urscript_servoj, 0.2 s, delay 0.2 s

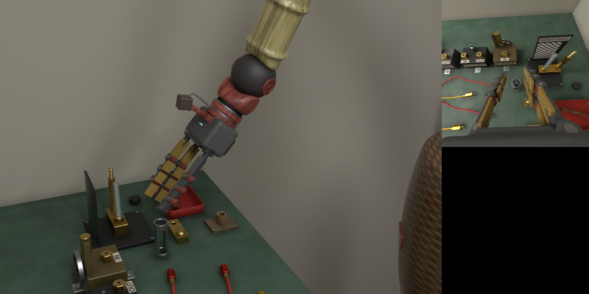R joints -1 17 41 100 121 25 30, 650 111 135, 53 37 -76, 57 -82 -1, 42. Torso joints 307. Camera 369 988 654, 18 -89 -42, -98 -20 1
servoj([-0.0150, 0.2949, 0.7125, 1.7521, 2.1042, 0.4357, 0.5252])
rq_move(175)
set_torso([0.307])

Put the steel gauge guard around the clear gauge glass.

servoj([-0.0134, 0.3011, 0.7237, 1.7438, 2.1148, 0.4420, 0.5116])
